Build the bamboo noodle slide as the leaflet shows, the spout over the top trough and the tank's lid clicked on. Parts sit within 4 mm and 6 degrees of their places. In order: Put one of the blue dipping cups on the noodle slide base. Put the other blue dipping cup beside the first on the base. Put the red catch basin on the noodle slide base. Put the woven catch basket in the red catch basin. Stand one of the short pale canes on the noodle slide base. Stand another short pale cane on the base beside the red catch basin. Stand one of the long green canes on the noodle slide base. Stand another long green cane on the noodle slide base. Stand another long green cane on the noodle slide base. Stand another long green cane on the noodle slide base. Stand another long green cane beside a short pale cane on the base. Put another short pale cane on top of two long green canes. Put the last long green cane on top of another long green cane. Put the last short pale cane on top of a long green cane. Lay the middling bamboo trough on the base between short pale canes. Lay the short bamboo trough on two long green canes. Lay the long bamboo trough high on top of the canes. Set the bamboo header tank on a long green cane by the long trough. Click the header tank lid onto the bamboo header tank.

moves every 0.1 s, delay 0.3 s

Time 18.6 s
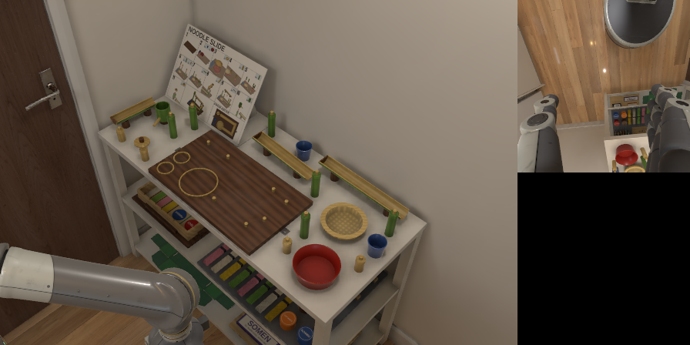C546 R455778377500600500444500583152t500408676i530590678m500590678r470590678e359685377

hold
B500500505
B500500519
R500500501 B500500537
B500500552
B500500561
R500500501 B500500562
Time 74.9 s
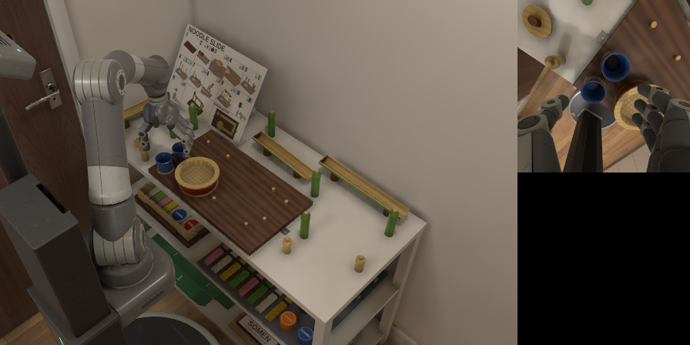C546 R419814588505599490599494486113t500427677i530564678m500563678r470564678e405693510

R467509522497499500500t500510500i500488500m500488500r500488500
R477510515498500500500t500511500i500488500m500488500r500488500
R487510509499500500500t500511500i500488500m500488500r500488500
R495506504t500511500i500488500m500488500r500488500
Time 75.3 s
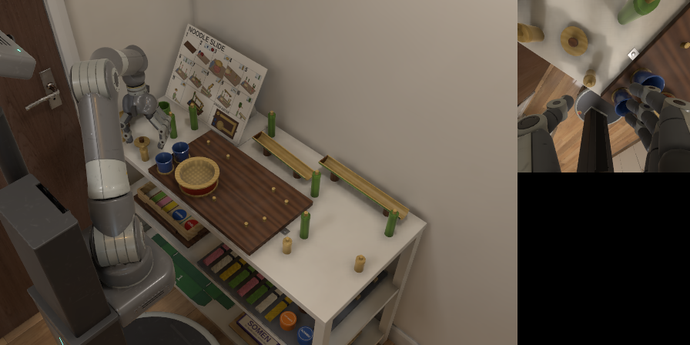C546 R401817601506598483599491486090t500436676i530550678m500549678r470551678e398703523

R499502501t500511500i500495500m500495500r500495500
Rt500512500i500494500m500495500r500494500
Rt500512500m500498500
Rt500512500
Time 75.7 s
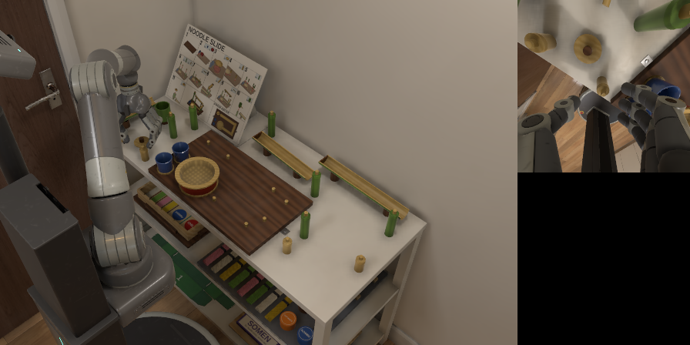C546 R396820604506598481599491486061t500450676i530536678m500534678r470536678e395708529

Rt500503499i500497499m500498499r500497499
Rt500509498i500494499m500494499r500494499
R500501500t500501500i500499500m500499500r500499500
R500507500t500507499i500498500m500498500r500497500
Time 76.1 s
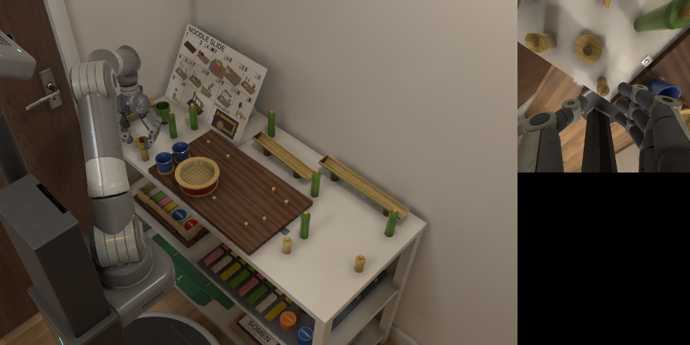C546 R396820604506598482599491486048t500461676i530532678m500532678r470533678e395708529

R500514500t500501501i500503501m500503501r500503501
R501519500i500503500r500502500
R501521500
R500519499m500501500
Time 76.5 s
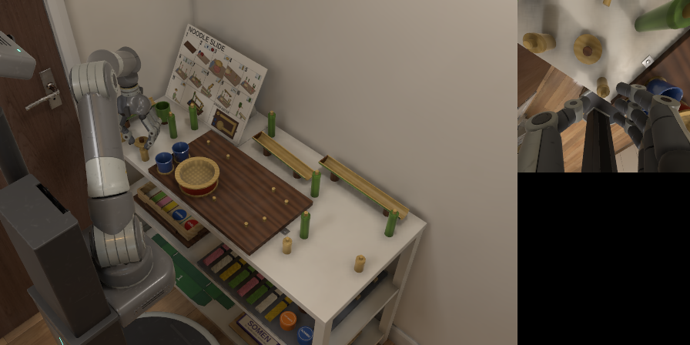C546 R396823604506598482599491487040t500466675i530529678m500530678r470530678e394709530

R499514499
R500510500
R500508500
R500505500
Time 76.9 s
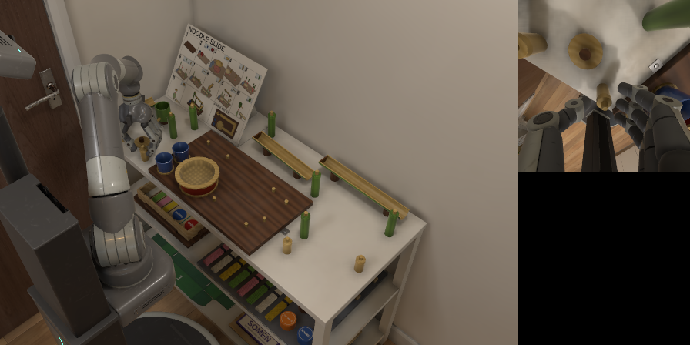C546 R396831604506598481599491486043t500465676i530532678m500532678r470532678e394711532

hold
hold
Rt500504500i500496500m500495500r500496500
Rt500512500i500488500m500489500r500489500
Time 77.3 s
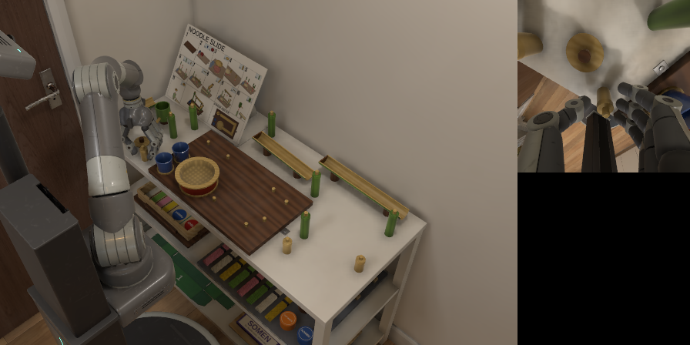C546 R396834604506598482599491486043t500465676i530532678m500532678r470532678e394713534

Rt500505499i500498500m500497499r500498500
Rt500502500i500498500m500497500r500498500
Rt500505500i500495500m500496500r500495500
Rt500504500i500495500r500495500
Rt500504500i500495500r500495500
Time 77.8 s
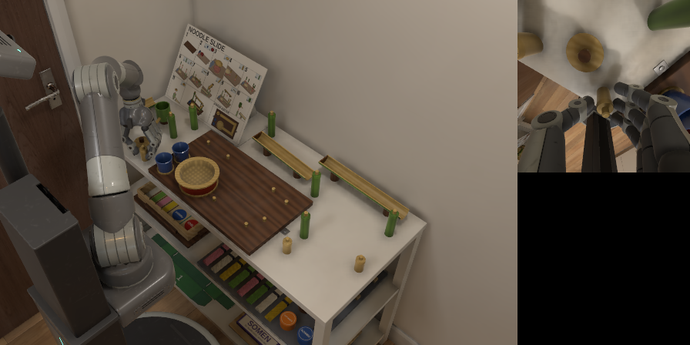C546 R396834604506598482599491486030t500472676i530526678m500525678r470526678e394713534

Rt500503499i500499499m500498499r500499499
Rt500509497i500497499m500495498r500497499
Rt500512495i500496498m500493497r500496498
R500499500
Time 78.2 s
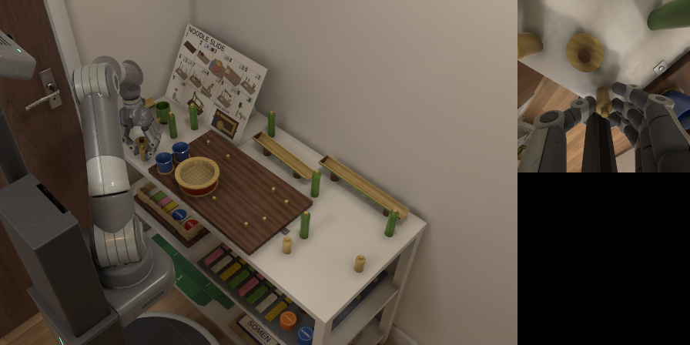C546 R396834604506598482599491486025t500475676i530522678m500523679r470521678e394713534

R500495500t500509497i500496499m500490497r500496499
R500490500t500507498i500498500m500488497
R500484500
R500480500
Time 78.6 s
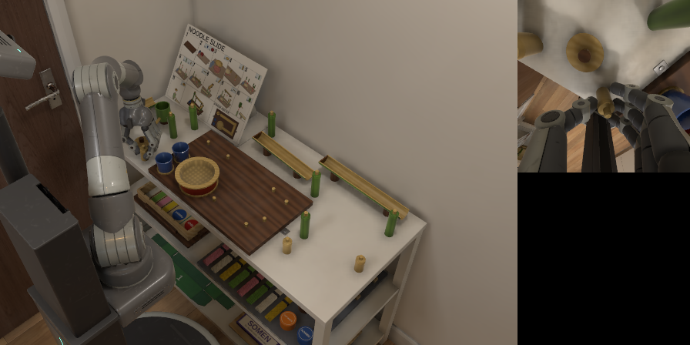C546 R396834604506598482599491486023t500479674i530518676m500525678r470518676e394713534

R500481499
R501485500t500506499r500501501
R501492500t500505499m500489497
Rt500505499
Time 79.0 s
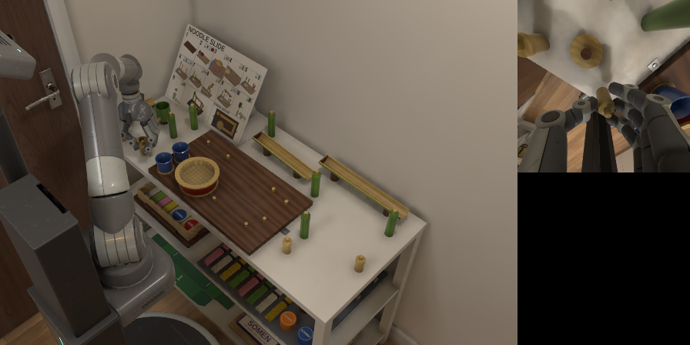C546 R396827604506598482599491486023t500479674i530517676m500525679r470516676e394710531

Rt500505499i500501501m500491498
R500499500t500504499m500492498r500501500
R500497500t500503499i500502501
R501489499t500502499m500493498r500502500
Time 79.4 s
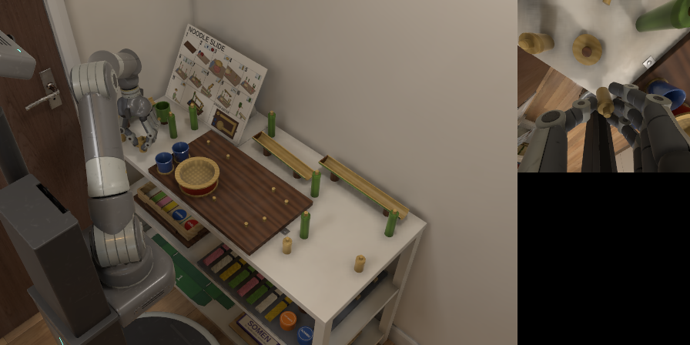C546 R396823604506598482599491486023t500478675i530517676m500524679r470517677e395709530

R504479496
R513475489i500501500
R523478480m500493498
R532484472t500504499m500492498
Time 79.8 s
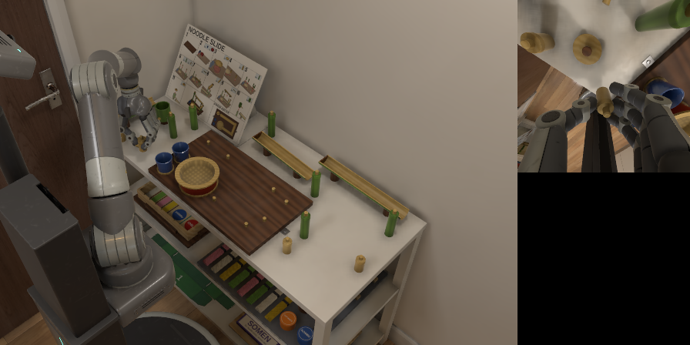C546 R396820604506598482599491486024t500477675i530518677m500524679r470518677e395707528

R537489467t500505499i500499500r500499500
R539494465
R540497465
R540499465
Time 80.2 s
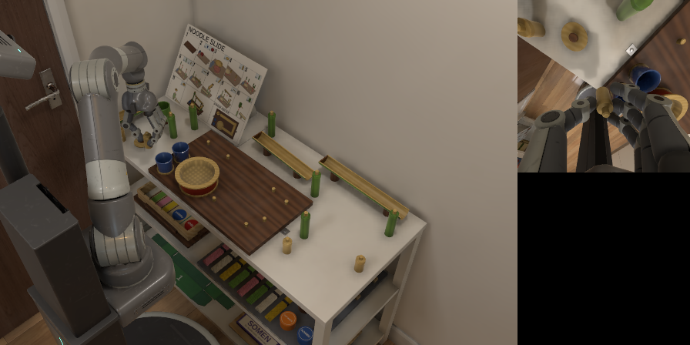C546 R405812596506598482599491486024t500476675i530519677m500523679r470519677e399700520

R540500465
R540501465t500503499i500501500m500494498r500501500
R540501465
R540501465
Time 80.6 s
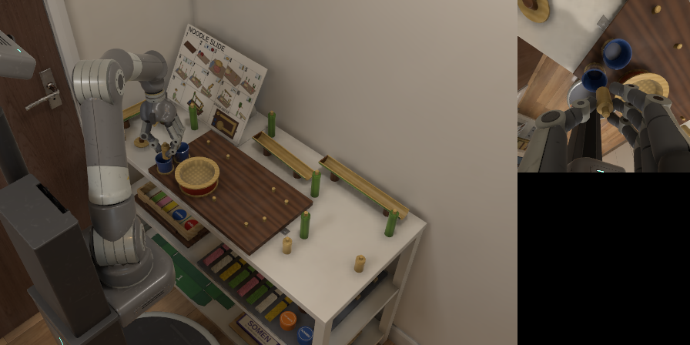C546 R422810580506598482599492486023t500476676i530518677m500523679r470518677e405692508

R540501465t500502499
R540501465t500503499m500493498
R540501465t500504499
R540501465t500505499r500499500
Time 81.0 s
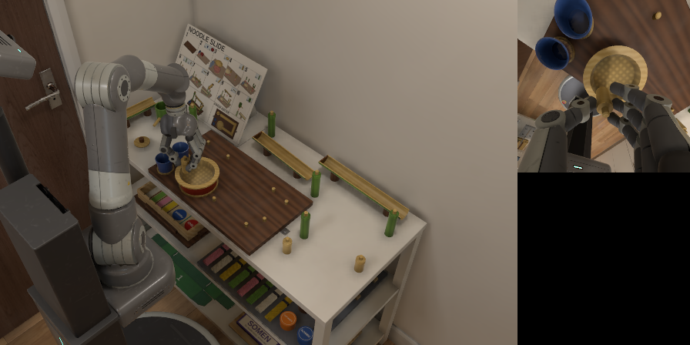C546 R442811562506598482599492486024t500476676i530519677m500523679r470519677e411687496

R540501465i500499500m500493498
R540502465
R540503466
R539507466t500504499i500501500m500494498
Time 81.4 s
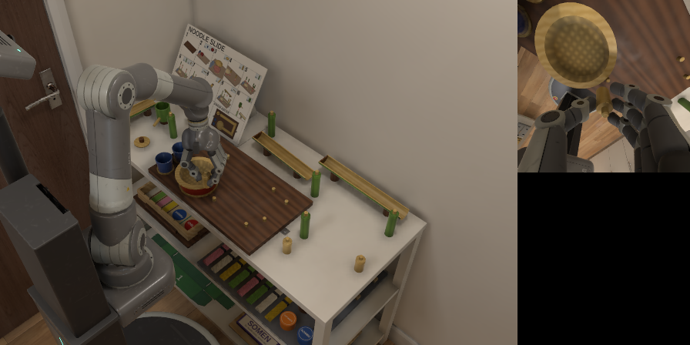C546 R459812547506598482599492486024t500476676i530519677m500523679r470518677e415685489

R537511467t500503499r500501500
R531516473
R523519480
R513518489
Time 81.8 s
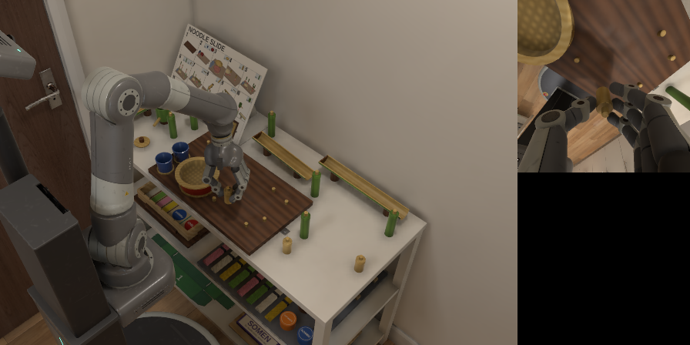C546 R474813533506598482599492486024t500476676i530518677m500523679r470518677e418685487

R506514495
R501508498t500504499
hold
hold
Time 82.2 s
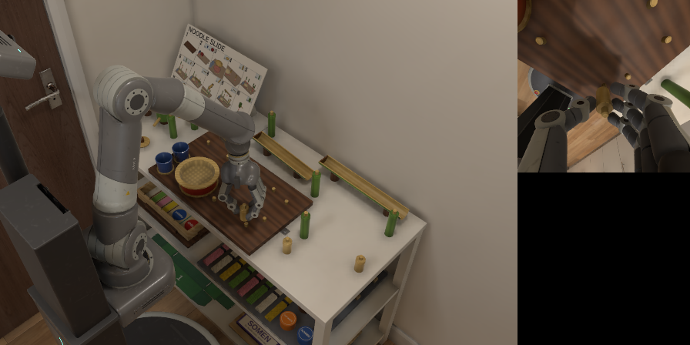C546 R485822523506598482599492486024t500476676i530519677m500523678r470519677e423687492

hold
hold
R501501500
R502503500
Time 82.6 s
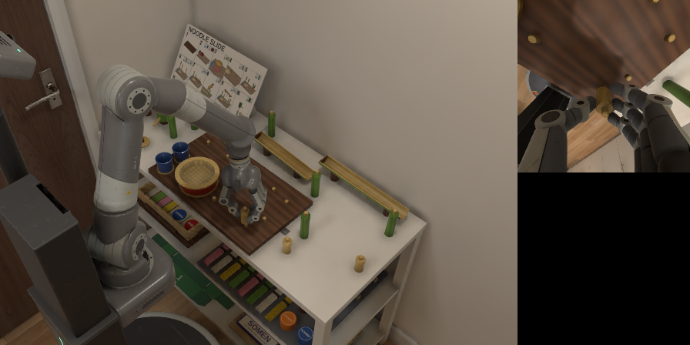C546 R485823523506598482599491486024t500476676i530519677m500523678r470519677e423687492

R502506500e500503507
R501507500e500503508
R499507500
R500507499
R500507499
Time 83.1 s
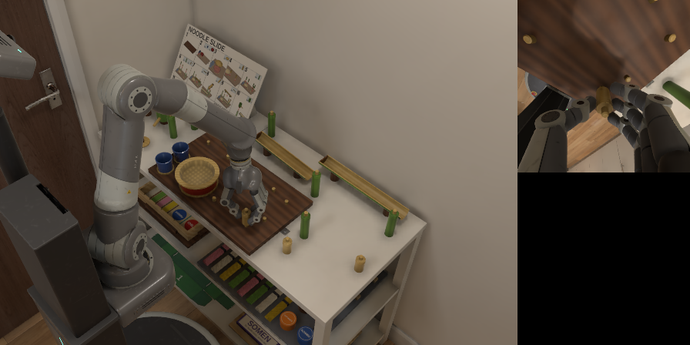C546 R485825523506598482599491486024t500476676i530519677m500523678r470519677e423688494

R500507500
hold
R500501500
hold
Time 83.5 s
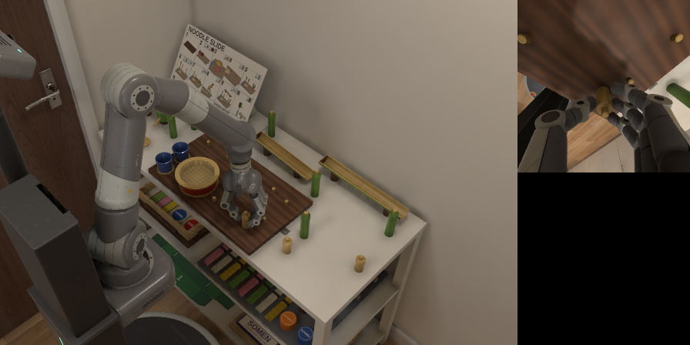C546 R485828523506598482599491486024t500476676i530519677m500523678r470519677e425689497

hold
Rt500503499m500495499
R500499500t500501500m500498500
R500498500t500499500i500501500m500501500r500501500
R500497500t500498500i500503500m500502500r500503500
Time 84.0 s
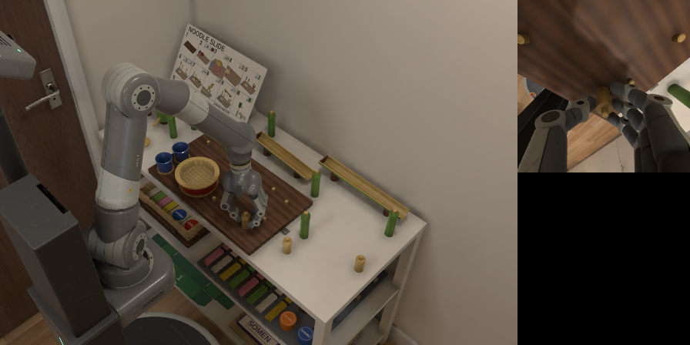C546 R485829523506598482599491486024t500476676i530519677m500523678r470519677e425689497

R500493500t500496500i500504500m500503500r500504500
R500487500t500495500i500505500m500504500r500505500
R501477499501500500500t500492500i500510501m500507500r500510501
R502470498502500500500m500506499
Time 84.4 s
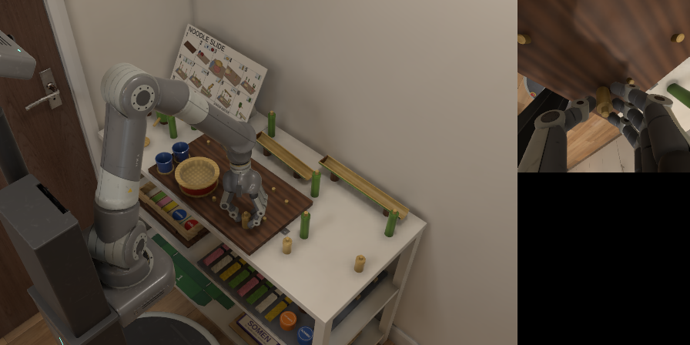C546 R485828523506598482599491486027t500475676i530520677m500525679r470520677e424689496

R505471495505499500500
R510478492509499499500i500503500r500503500
R514485488513499499500r500502500
R516491486516498499500
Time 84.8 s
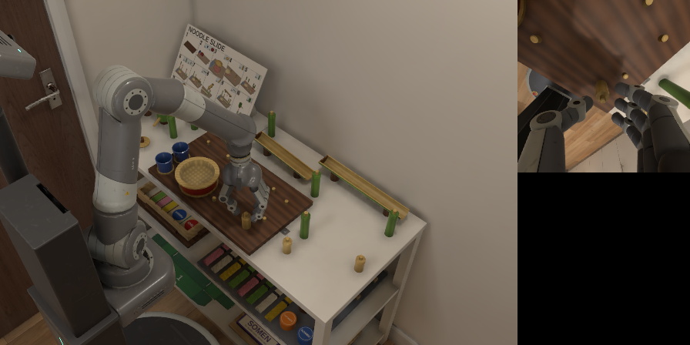C546 R486817522507599485599491487041t500467676i530530678m500531678r470529678e420685486

R518496486517497499500
R518500486517498498500
R518502485517498498500
R517502485517498499500
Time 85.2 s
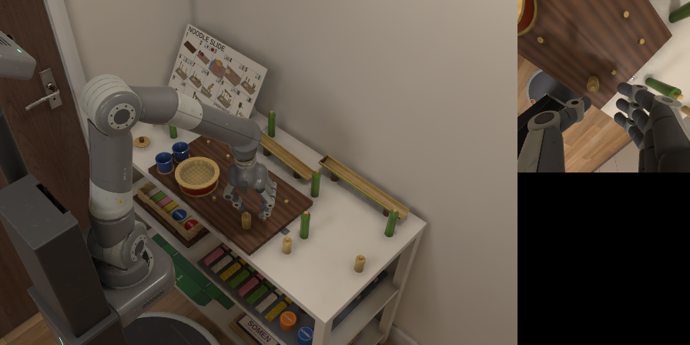C546 R491812518508600502599492487043t500466676i530532678m500532678r470531678e418683475

R517503485516498499500
R517503487516498499500
R517503487517498499500e522504503
R518504486517498499500e529506503
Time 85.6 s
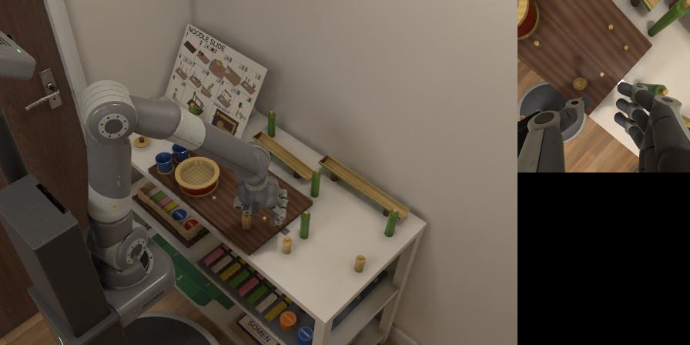C546 R500812512510595531599493489043t500466676i530532678m500532678r470532678e420683471

R520506484519498499500
R520507485518498499500
R517509488516498498500
R514512489514498499500
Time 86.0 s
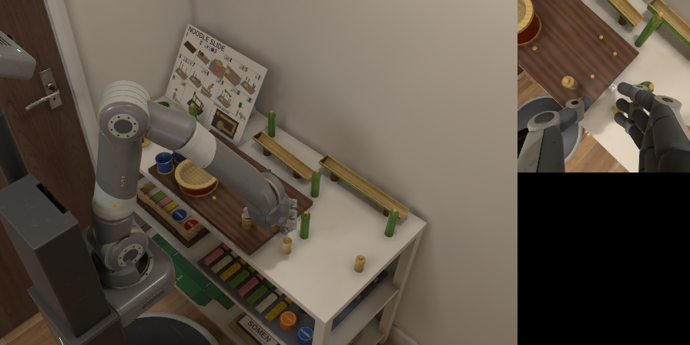C546 R507813506511584553599494490043t500466676i530532678m500532678r470532678e433686473

R511514491511498499500
R507515495507499500500
R502510498503500500500
R500504499
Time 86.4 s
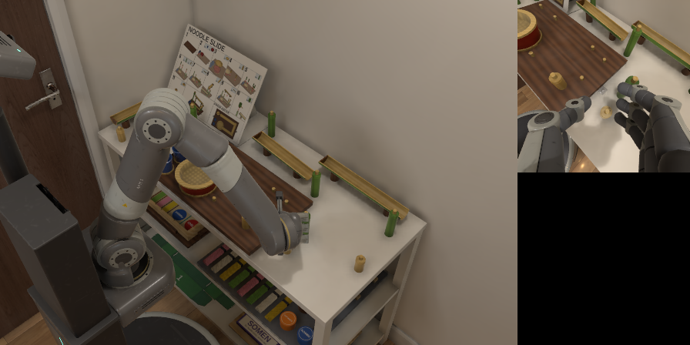C546 R514818501510570571599494491043t500466676i530532678m500532678r470532678e451693473

hold
hold
R500509500
R500518500
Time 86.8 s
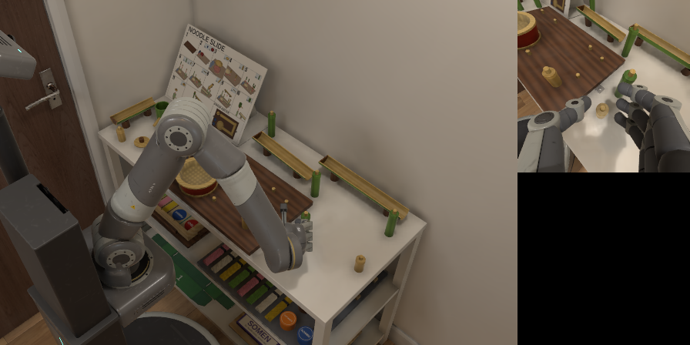C546 R515821500510566574599494491043t500466676i530532678m500532678r470532678e455695472

R500521500
R500518500
R499515499
R500512499
